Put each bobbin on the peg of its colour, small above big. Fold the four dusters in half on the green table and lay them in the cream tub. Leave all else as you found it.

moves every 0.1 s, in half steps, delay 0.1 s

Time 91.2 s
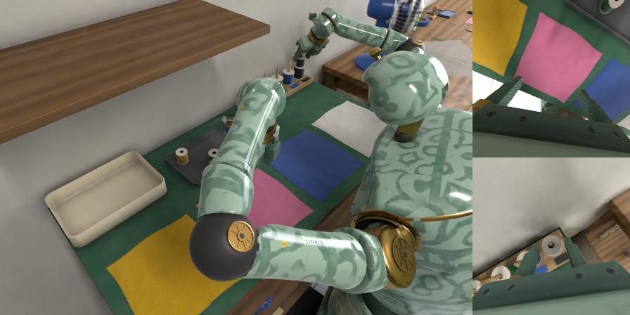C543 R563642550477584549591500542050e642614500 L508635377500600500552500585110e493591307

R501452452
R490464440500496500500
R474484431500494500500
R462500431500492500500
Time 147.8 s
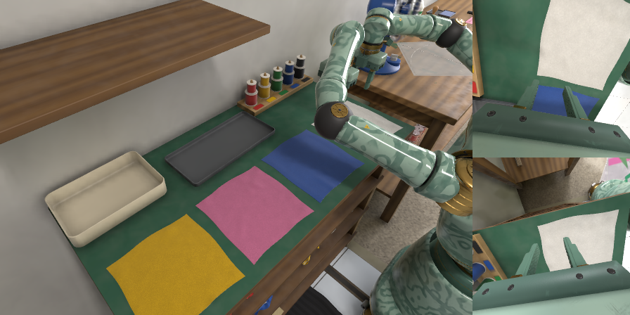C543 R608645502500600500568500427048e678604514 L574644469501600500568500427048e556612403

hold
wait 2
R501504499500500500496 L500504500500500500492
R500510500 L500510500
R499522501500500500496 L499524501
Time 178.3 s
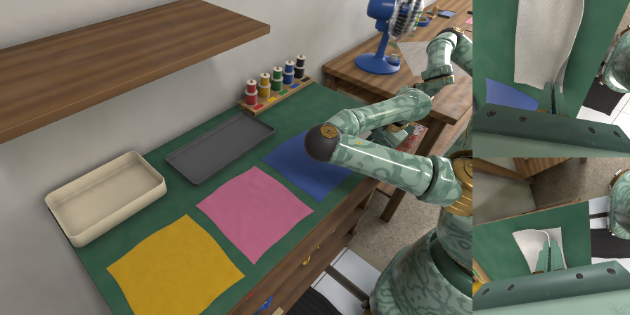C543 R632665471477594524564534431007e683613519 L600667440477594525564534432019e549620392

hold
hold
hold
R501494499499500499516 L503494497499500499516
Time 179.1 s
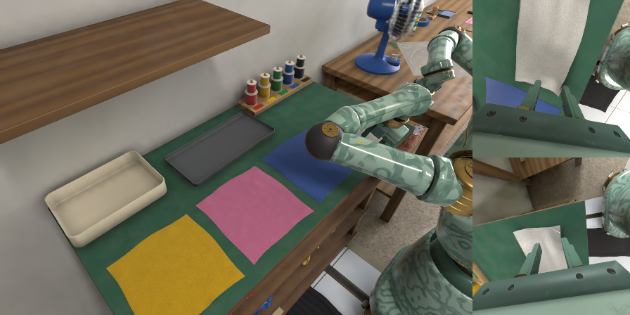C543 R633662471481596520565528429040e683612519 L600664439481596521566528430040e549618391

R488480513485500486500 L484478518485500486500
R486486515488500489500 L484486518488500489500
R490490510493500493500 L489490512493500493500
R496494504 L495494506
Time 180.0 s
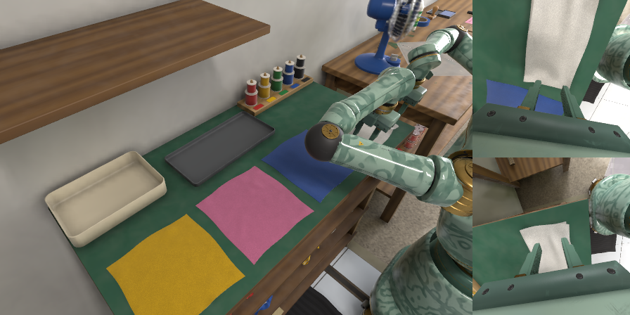C543 R630658474490599510567514427040e685611519 L597660443491599511568514428040e549617389

R493504513496500496500 L492504512496500496500
R489506520494500495500 L488506516494500495500
R487510526493500490500 L484508520491500492500
R487512526493500490500 L481510523491500492500
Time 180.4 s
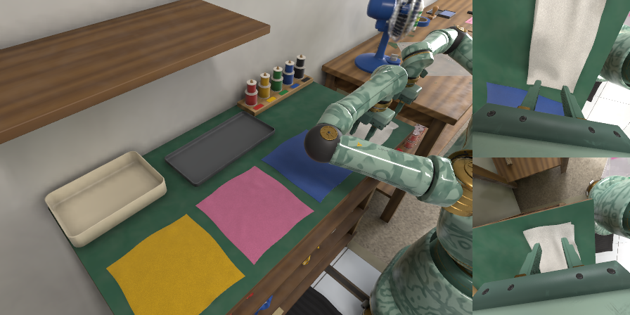C543 R628659477494600507568509427040e686612520 L595661446494600506568509427040e549619391

R488518524491500492500 L482516522493500493500
R489524520494500495500 L485522519494500495500
R493526516496500496500 L492526514496500496500
R496524507 L495524509
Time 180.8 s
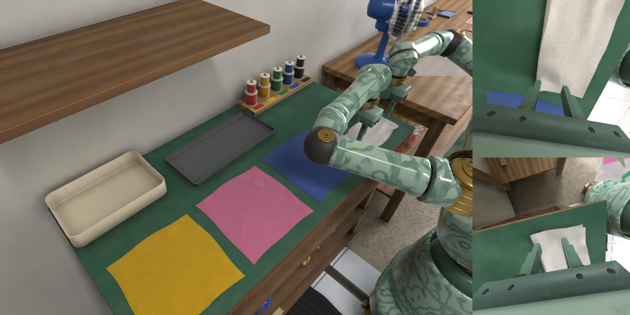C543 R626663482500600501568501427040e686615520 L591665450499600501569501427040e549623392

R500520503 L497518503
R501512501 L499510501500500500500
hold
R500500500
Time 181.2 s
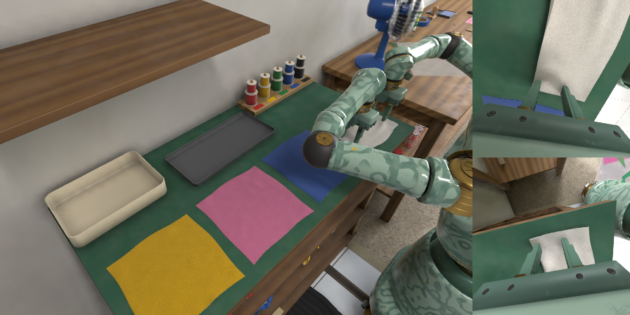C543 R625667483500600501568500427040e686617521 L590669451500600500568500427040e549627393

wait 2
L501500499
R501500499
R501502499 L501502499
R501504499 L500504500
R501504499 L500506500
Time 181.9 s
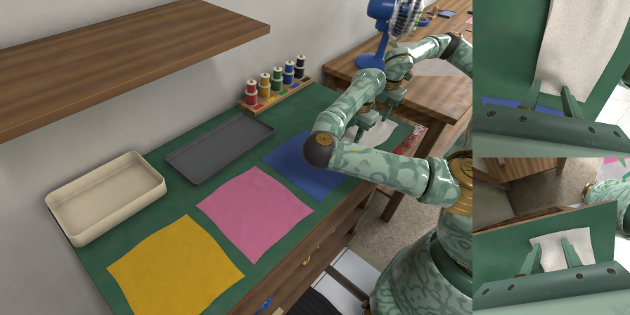C543 R625667483500600501568500427040e686618521 L590669451500600500568500427040e549627393

R501504499 L501506499
R500506500
hold
R501504499
L500504500
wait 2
R501504499499500499497 L501504499500500500497
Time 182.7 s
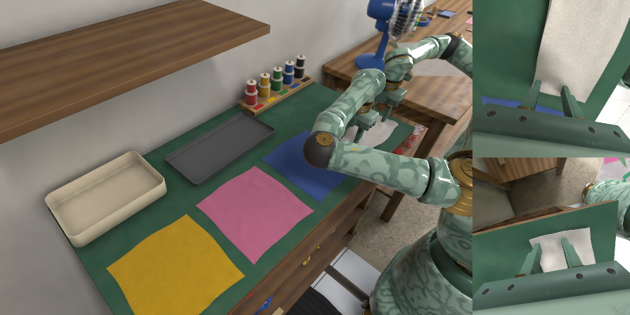C543 R625668483500600501568501427040e686618521 L590669451500600500568500427040e549627393

hold
R503504497500500500497 L503504497
L503504497500500500497
R503504497500500500497
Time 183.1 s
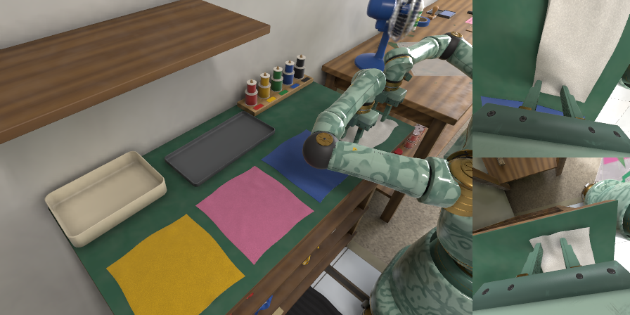C543 R625668483500600501568500427035e686618521 L591669451500600500568500427037e549627393

R504504496 L503504497500500500497
R504504496499500499497
L503506497500500500497
R504504496499500499497 L504504496
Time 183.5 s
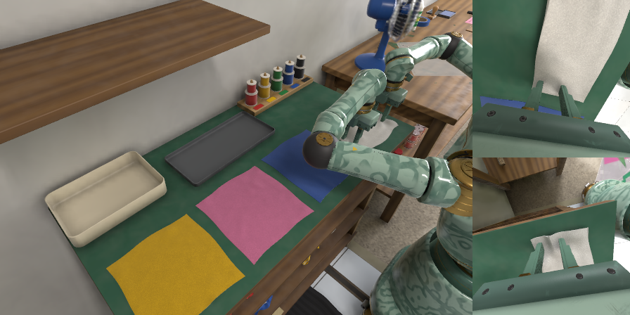C543 R626668483500600501568501427030e686618521 L591669450500600500568500427032e549627393

L504504496500500500497
R504506496500500500497
R505504494 L503504497500500500497
R505504494499500499497 L504506496
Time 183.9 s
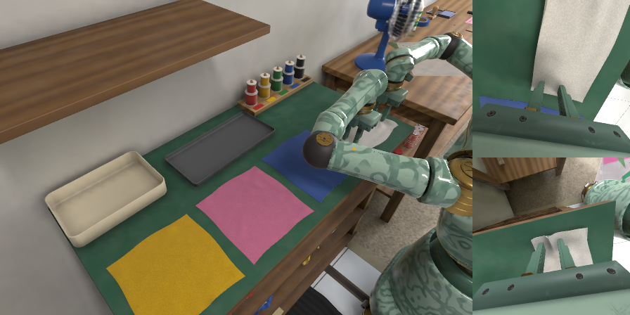C543 R626668482500600501568501427025e686618521 L591669450500600500568500427027e549627393

L503504497500500500497
R503504497499500499497 L504504496
R504504496 L503506497500500500497
R504504496500500500497 L503504497
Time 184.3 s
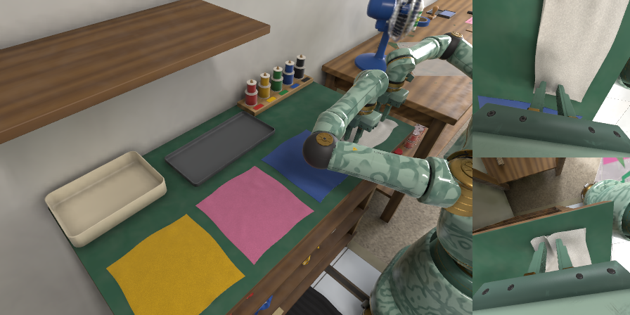C543 R627668482500600501568500427020e686618521 L592669449500600500568500427021e549627393

L503504497500500500497
R503504497499500499497
R504504496 L503506497500500500497
R504504496500500500497
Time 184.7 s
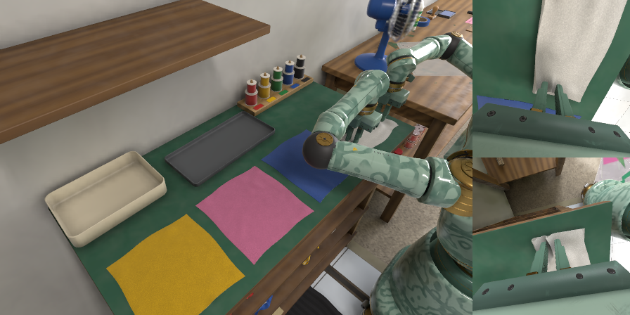C543 R627668481500600501568500427014e686618521 L592669449500600500568501427016e549627392

L503504497499500501497
R503506497499500499497 L504504496
R504504496 L503506497500500500497
R504504496500500500497 L501504496
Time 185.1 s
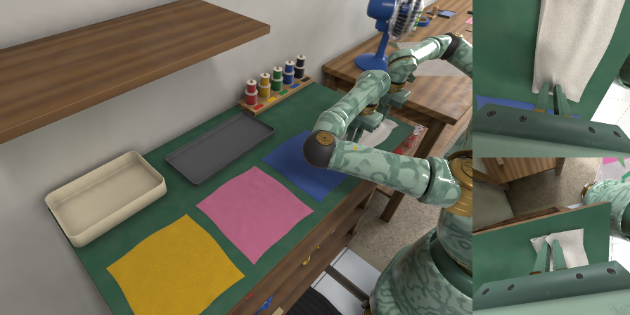C543 R627668481500600501568501427007e686618521 L593669449499600500568501427011e549626393

L501506496499500499497
R504504496 L503506497
L504504496
R504506496
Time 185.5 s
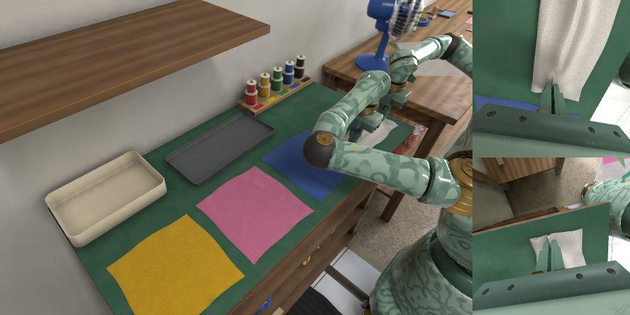C543 R628668481500600501568501427002e686618521 L593669448500600500568500427003e549626392

hold
hold
R500506500499500499513 L500504500500500500513
R497506503 L497504503
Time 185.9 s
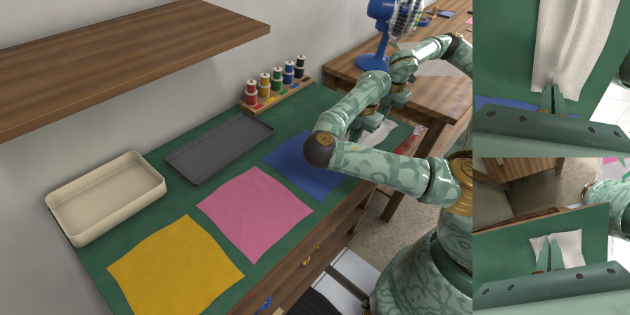C543 R628668481500600501568501427002e686618521 L593669448500600500568500427003e549626392

hold
hold
hold
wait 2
R497506503500500500513 L496504504500500500512
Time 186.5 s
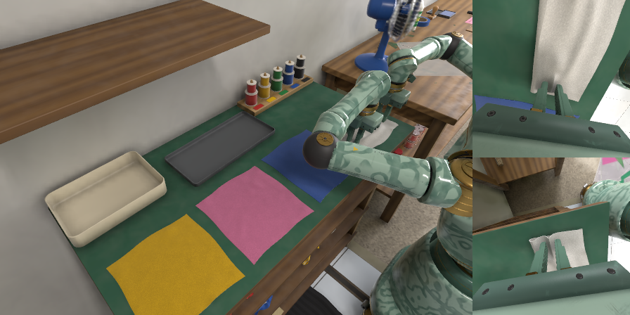C543 R628668481500600501568500427015e686618521 L593669448500600500568500427016e549626392

R495506506 L493504507
hold
hold
R497506503
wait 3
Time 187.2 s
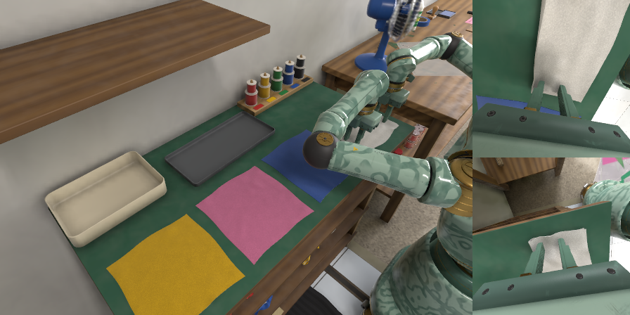C543 R627668481500600501568500427028e686618521 L592669449500600500569500427028e549626392

R496506504499500501512 L496504504499500501512
R493506507 L493504507
hold
hold
hold
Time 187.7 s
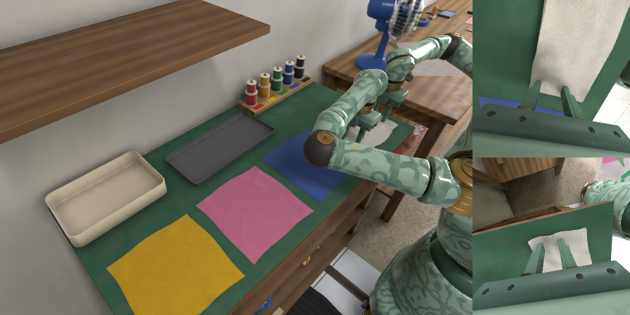C543 R626668482500600500568500427038e686618521 L592669450500600499568500427040e549626393

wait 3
R499502501 L497502500
R497498503 L499498501
R499492501 L499492501503500500500
R499484501500498500500 L499484501
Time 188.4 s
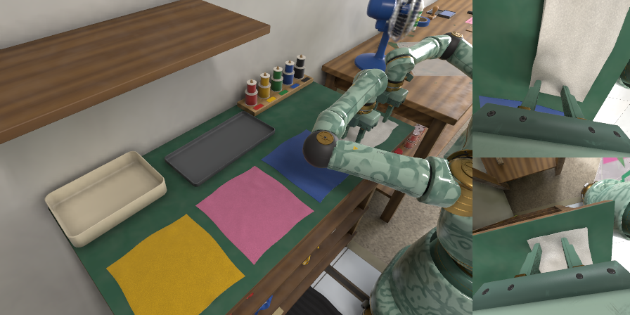C543 R626668482500600500568500427040e686618521 L591669450500600499569500427040e549626393

R497476503 L497478503
R492476506 L495478509
R486484512 L492486514
R484494515 L488494519
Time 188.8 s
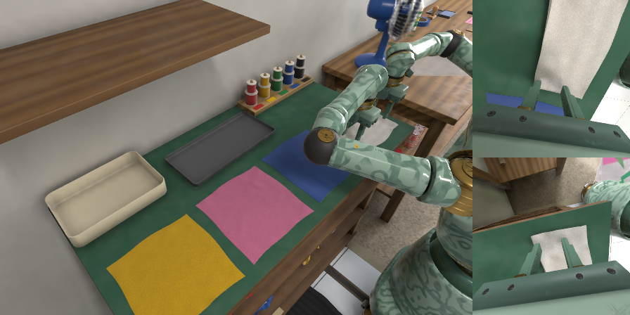C543 R625664483500600500569500427040e686615520 L590666451500600501569501427040e549623393

R482504516 L488504519
R485512513 L491512516
R493518507 L495516509
R499520501 L499516501
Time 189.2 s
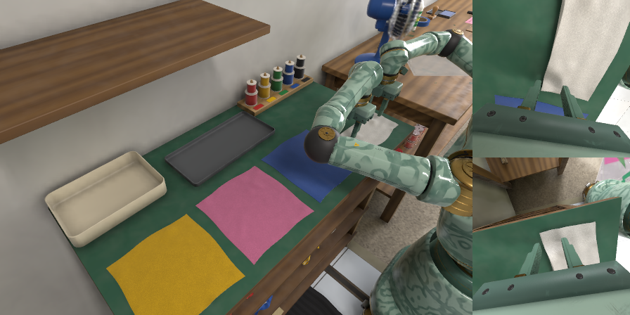C543 R621664486500600500569500427040e684615520 L588666455500600500568500427040e550624395

R500514500 L501512499
R500508500 L501510499
R501504499
hold
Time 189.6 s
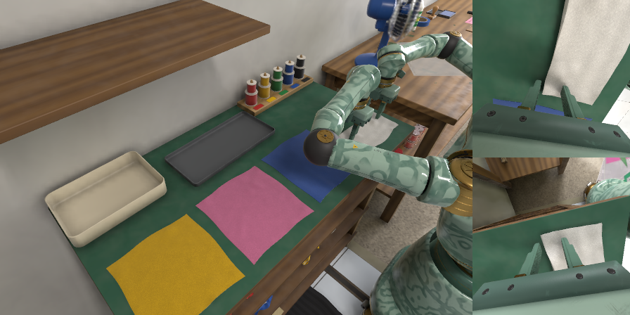C543 R621667487500600500569500427040e684617520 L588669455500600500568501427040e550626395

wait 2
R500500500 L500500500
R500502500 L500502500
R501504499 L501504499
R501504499 L501506499
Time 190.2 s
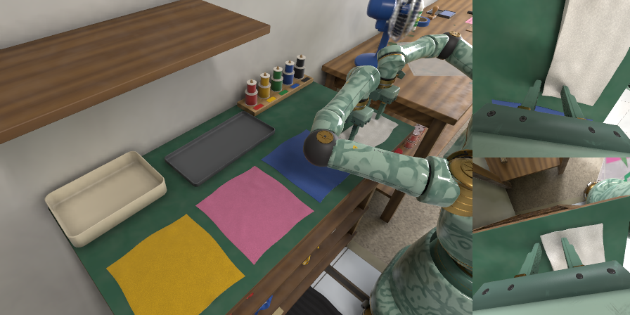C543 R621668487500600500569500427040e684617520 L588669455500600500568501427040e550627395

hold
R500504500
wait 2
R504504496500500500497 L504506496500502500497
R507504493 L507506493
R505504494500500500497 L505506494500500500497
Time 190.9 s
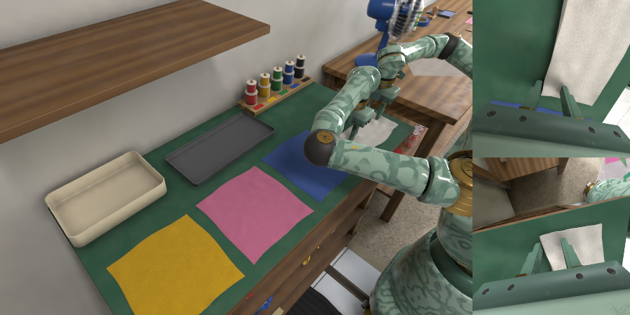C543 R622668486500600500569500427037e684617520 L588670455500600500568500427036e550627395

hold
R501504499500500500497 L501506499500500500497
hold
R500504500501500501497
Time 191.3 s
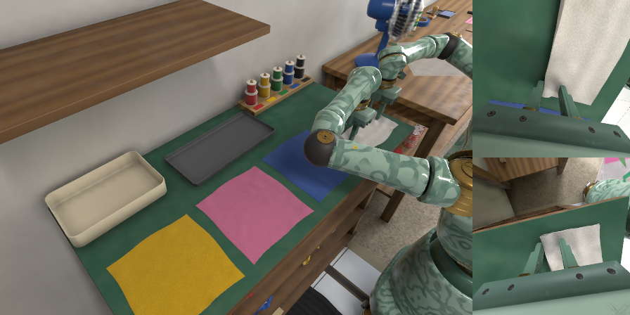C543 R622668486501600500569499427031e684617520 L589670454500600500568500427030e550627395

hold
hold
R503504497500500500497 L504506496501500499497
R505504494 L507506493
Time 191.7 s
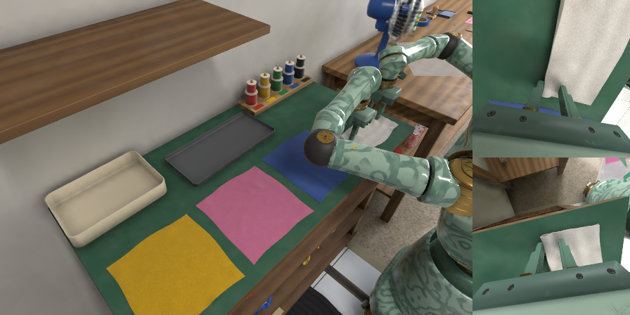C543 R622668486500600500569500427026e684617520 L589670454500600500568500427028e550627395

R505504494500500500497 L505506494501500501497
hold
R501504499500500500497 L503506497500500500497
hold
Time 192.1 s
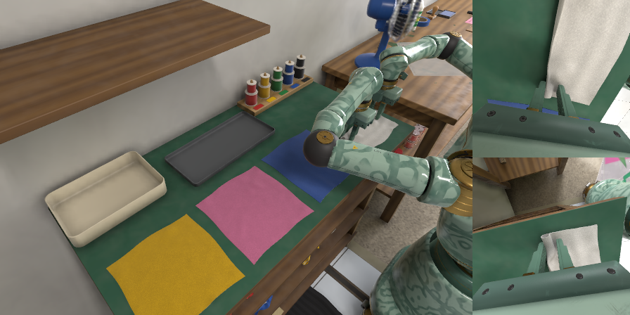C543 R623668485501600500569500427019e685617520 L589670453500600501568501427021e550627394

hold
hold
R505504494500500500495 L505504494500500500495
R510504490 L510504490
R511502491500500500495 L508504491500500500495
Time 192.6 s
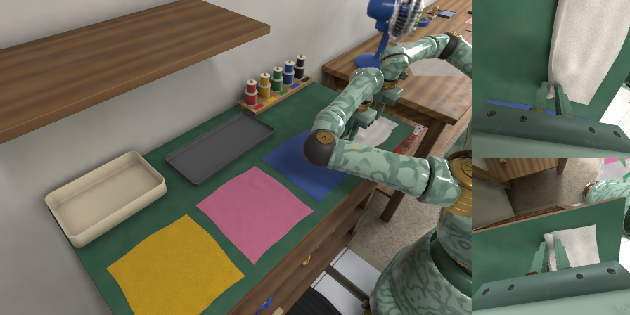C543 R623668485500600500569500427015e685617520 L590670453500600501568501427016e550627394

hold
R504504498500500500497 L503504497500500500497
hold
R501504499500500500497 L501504496499500499497
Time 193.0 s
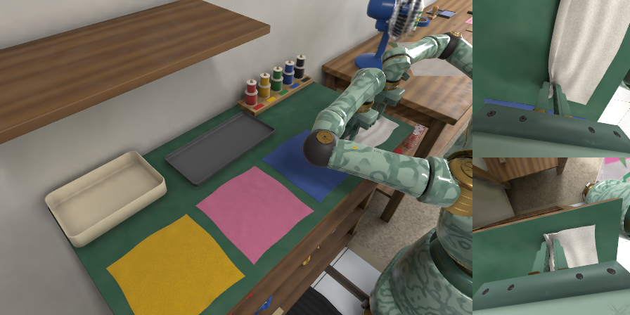C543 R624668484500600500569500428010e685617520 L591669452500600501568501427011e549626394

hold
R503504497499500499497 L500504500500500500497
hold
R504504498
